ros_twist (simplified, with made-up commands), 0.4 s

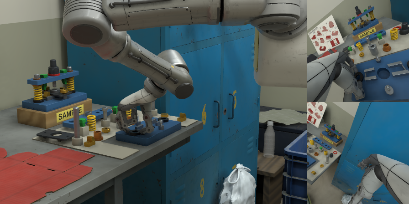R 288 -456 312, -10 12 -99, 94 -31 -14, 104, tips 9 -10 133, 25 112 135, 7 113 135, -11 113 131. L 461 -27 21, 2 -9 -100, -100 0 -2, 18, tips 16 -27 122, 18 -73 123, 7 -48 68, -11 -46 60. Camera 89 1317 466, 22 -94 -25, -97 -23 -1

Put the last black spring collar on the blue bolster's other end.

right_twist: {linear: {x: 0.000, y: 0.000, z: 0.000}, angular: {x: 0.00, y: 0.00, z: 0.00}}
right_gripper: {position: 0.104}
right_thumb: {thumb_x: 0.000, thumb_y: 0.000, thumb_z: 0.000}
right_index: {index_x: 0.000, index_y: 0.000, index_z: 0.000}
right_middle: {middle_x: 0.000, middle_y: 0.000, middle_z: 0.000}
right_ring: {ring_x: 0.000, ring_y: 0.000, ring_z: 0.000}
left_twist: {linear: {x: -0.001, y: 0.000, z: 0.033}, angular: {x: 0.00, y: 0.00, z: 0.00}}
left_gripper: {position: 0.023}
left_thumb: {thumb_x: -0.003, thumb_y: 0.012, thumb_z: 0.000}
left_index: {index_x: -0.003, index_y: -0.013, index_z: 0.000}
left_middle: {middle_x: 0.000, middle_y: 0.000, middle_z: 0.003}
left_ring: {ring_x: 0.000, ring_y: -0.001, ring_z: 0.003}
